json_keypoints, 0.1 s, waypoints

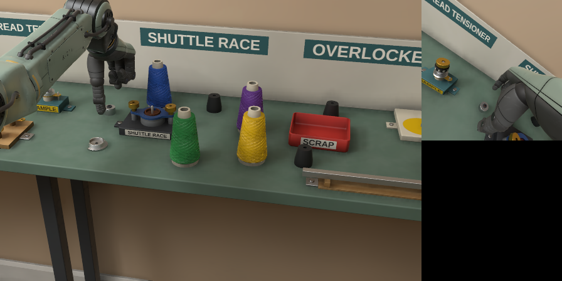R 633 191 47, 5 7 -100, 93 36 7, 60, tips 19 3 149, 20 112 150, 8 52 89, -14 48 80. Camera -157 -558 546, 74 45 -50, 53 -85 1
{"arm": {"points": [626.7, 182.2, 166.9, 595.6, 176.7, 44.5, 670.1, 205.2, 50.4], "thumb": [19.5, 3.0, 148.7], "index": [19.6, 111.7, 149.8], "middle": [7.9, 52.5, 89.3], "ring": [-13.8, 48.3, 79.6]}}

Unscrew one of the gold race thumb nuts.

{"arm": {"points": [626.7, 180.3, 178.5, 603.6, 177.3, 56.9, 660.6, 199.1, 60.9], "thumb": [19.5, 16.9, 148.7], "index": [19.6, 98.4, 149.9], "middle": [7.9, 52.4, 88.9], "ring": [-13.8, 48.4, 78.7]}}
